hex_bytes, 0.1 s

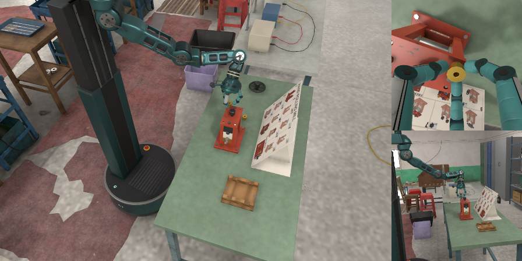R 147 1024 1089, 0 100 0, 46 0 89, 28, tips 0 -23 152, 19 11 152, -19 11 152. Base. Camera 1233, -2 75 66, 100 2 0

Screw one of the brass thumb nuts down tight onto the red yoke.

8057FF7F98067FB586CC4800800800800800800800800800800800800
